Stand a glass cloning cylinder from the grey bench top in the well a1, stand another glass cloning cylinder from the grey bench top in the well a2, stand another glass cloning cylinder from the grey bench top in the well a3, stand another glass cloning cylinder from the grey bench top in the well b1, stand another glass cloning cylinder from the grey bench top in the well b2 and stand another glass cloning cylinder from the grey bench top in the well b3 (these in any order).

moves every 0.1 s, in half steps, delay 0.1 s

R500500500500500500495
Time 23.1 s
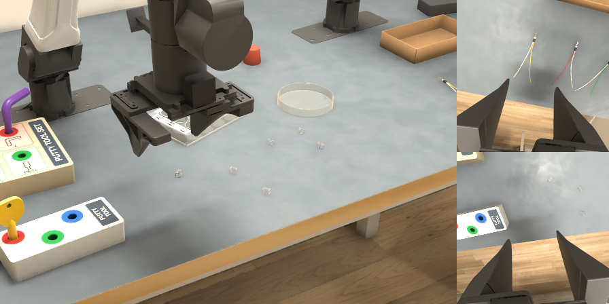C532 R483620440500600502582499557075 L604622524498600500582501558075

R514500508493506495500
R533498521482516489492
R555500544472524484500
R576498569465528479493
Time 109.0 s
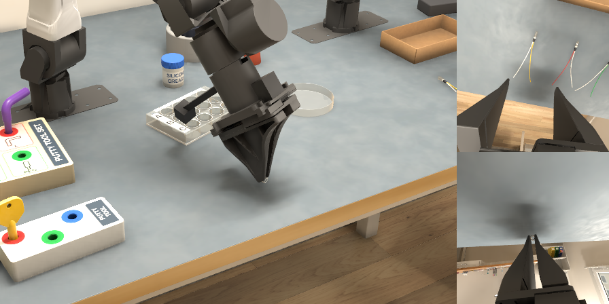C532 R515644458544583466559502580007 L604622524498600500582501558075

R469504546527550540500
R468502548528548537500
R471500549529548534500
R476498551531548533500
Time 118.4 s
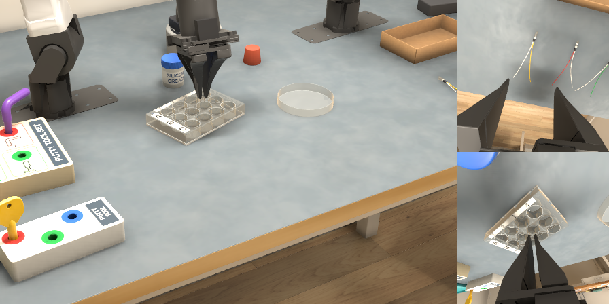C532 R492638502512594469595499532007 L604622524498600500582501558075

R509500504
hold
R506500503
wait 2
R505508504502502499500
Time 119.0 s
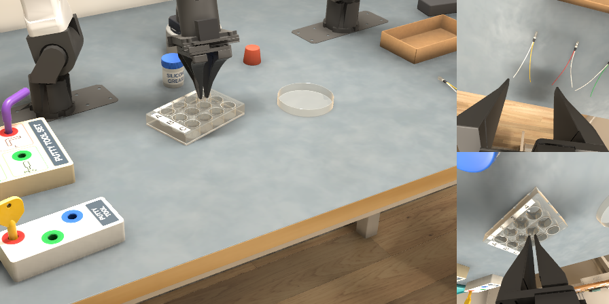C532 R493638502513594469595498532007 L604622524498600500582501558075

R505516504502502503500
R505522504503504505500
R503526505502504508500
R502524503504504507500
R505520504503502505500
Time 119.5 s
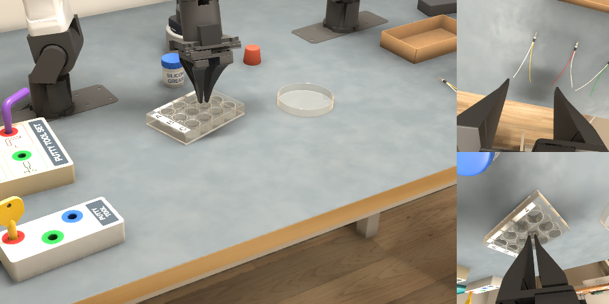C532 R493641503509595469595501531007 L604622524498600500582501558075

R504516502
R505514504502502503500
R504512502
R504512502
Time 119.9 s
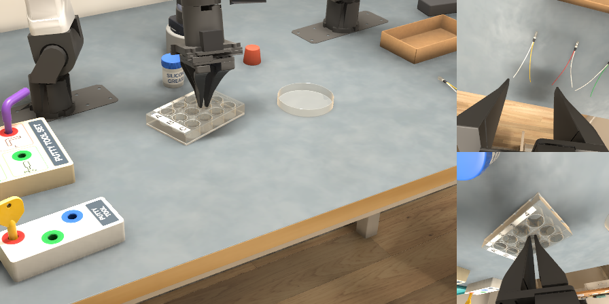C532 R492643503507595469595503531007 L604622524498600500582501558075

R504508502
R506504503502502499500
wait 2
R505504501502502499503
hold
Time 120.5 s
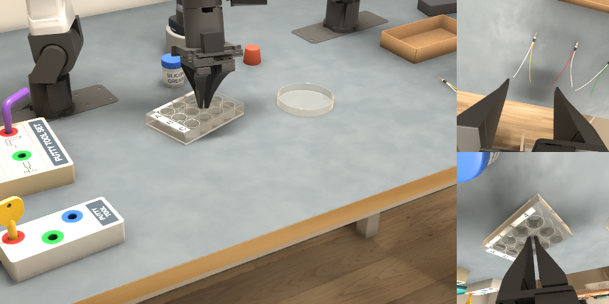C532 R493643503507595469595503531007 L604622524498600500582501558075

hold
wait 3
R505504504502502499497
hold
hold
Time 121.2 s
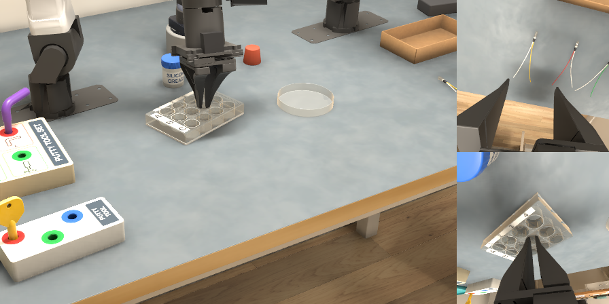C532 R493643503507595469595503531002 L604622524498600500582501558075

R504504502502502499505
R501496502502500499500
R497486502501498497500
R490474503502496496500
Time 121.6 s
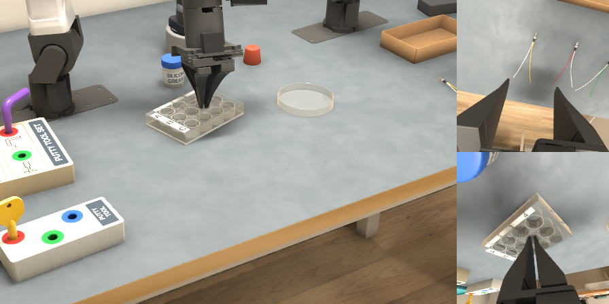C532 R493643503507595469595503531005 L604622524498600500582501558075

R486464503501492495500
R482450505504488495500
R482438505507482500500
R482430508513474506500
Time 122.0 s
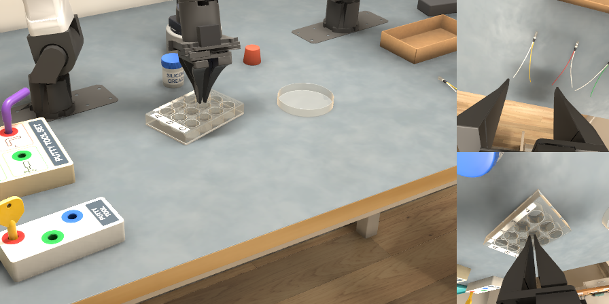C532 R491639503510595470594501533005 L604622524498600500582501558075

R484422509518464511500
R481424506522458515540
R472434507525454520540
R463442507527452526540
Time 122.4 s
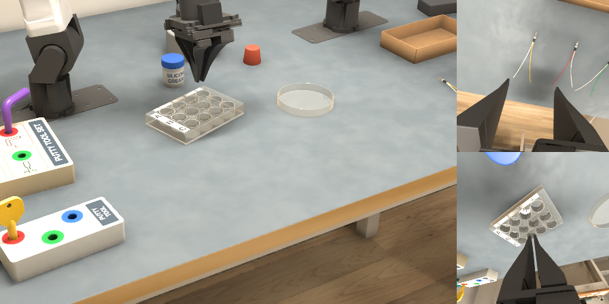C532 R491629503511597477589501545020 L604622524498600500582501558075

R461444508527452526540
R461444508525454527525
R465440506524456526500
R472438504520466519500
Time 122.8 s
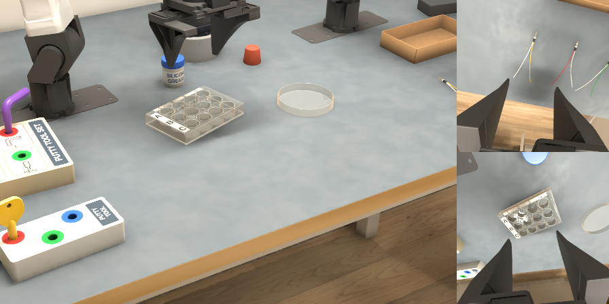C532 R488621503505599488579503561074 L604622524498600500582501558075

R483438503513476511500
R488448502
R488464502505492504500
R488480502
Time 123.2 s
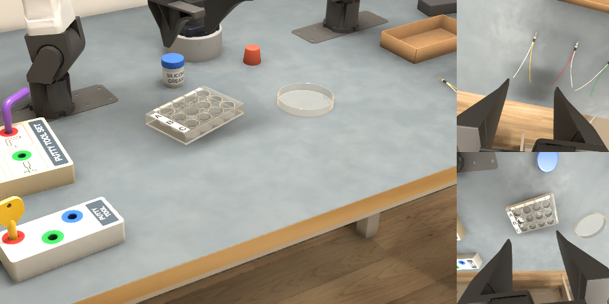C532 R487613503503600494572502570074 L604622524498600500582501558075

R488492502
hold
hold
hold
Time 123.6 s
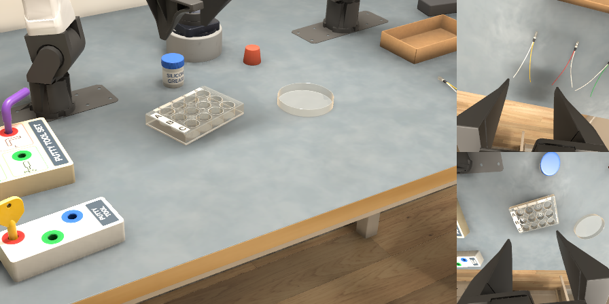C532 R485612503501600494571503570074 L604622524498600500582501558075

hold
hold
hold
hold
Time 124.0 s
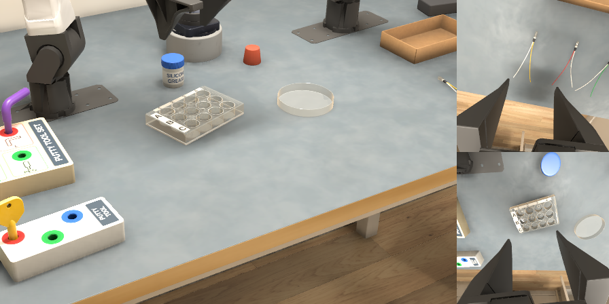C532 R485612503501600494571503570074 L604622524498600500582501558075

hold
hold
hold
hold
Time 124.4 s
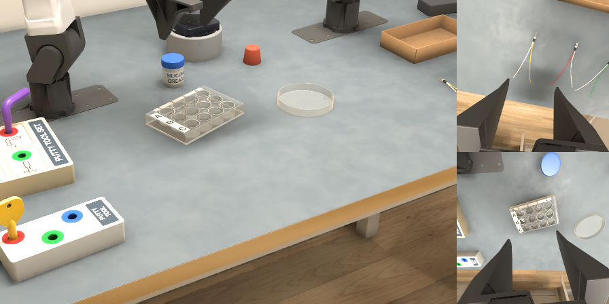C532 R485612503501600494571503570074 L604622524498600500582501558075

done
